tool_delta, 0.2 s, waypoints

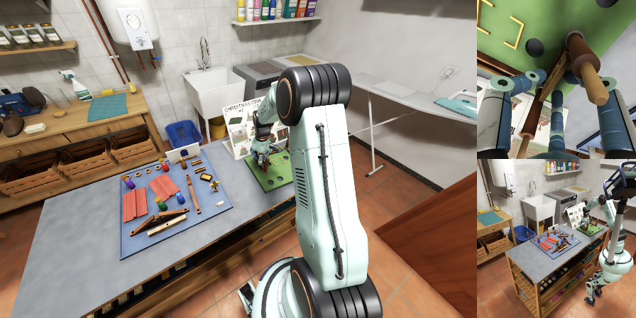R 113 603 569, 6 100 5, -91 7 -40, 28, tips 0 -24 147, 17 10 146, -18 12 146. Base. Camera 684, 0 73 69, 100 0 0

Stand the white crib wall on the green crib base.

R500499492500500500502t500501500i502501501m498500501 B500500500
